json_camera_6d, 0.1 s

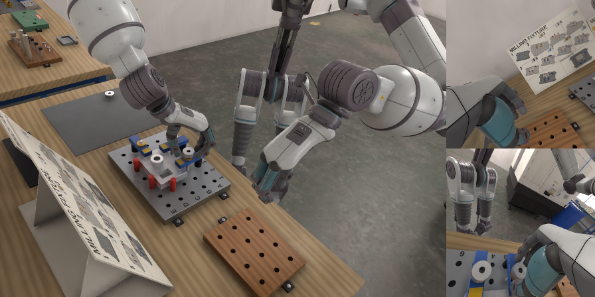R -97 5 989, -10 76 64, 97 -7 23, 37, tips 21 28 153, 34 85 155, 9 86 154. L 107 80 744, -12 76 64, 73 -37 57, 28, tips 22 -34 153, 34 -82 155, 9 -82 154. Camera 755, 12 -76 -64
{"right": {"position": [-0.097, 0.005, 0.989], "rotation": [-0.216, -0.649, 0.729, 0.971, -0.067, 0.228], "gripper": 0.037, "thumb": [0.021, 0.028, 0.153], "index": [0.034, 0.085, 0.155], "middle": [0.009, 0.086, 0.154]}, "left": {"position": [0.107, 0.080, 0.744], "rotation": [-0.670, -0.538, 0.511, 0.733, -0.371, 0.570], "gripper": 0.028, "thumb": [0.022, -0.034, 0.153], "index": [0.034, -0.082, 0.155], "middle": [0.009, -0.082, 0.154]}}

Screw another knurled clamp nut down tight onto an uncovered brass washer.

{"right": {"position": [-0.099, 0.005, 0.991], "rotation": [-0.213, -0.652, 0.728, 0.972, -0.065, 0.226], "gripper": 0.028, "thumb": [0.021, 0.033, 0.153], "index": [0.034, 0.080, 0.155], "middle": [0.009, 0.081, 0.154]}, "left": {"position": [0.106, 0.080, 0.745], "rotation": [-0.670, -0.538, 0.511, 0.733, -0.372, 0.570], "gripper": 0.028, "thumb": [0.022, -0.034, 0.153], "index": [0.034, -0.082, 0.155], "middle": [0.009, -0.082, 0.154]}}
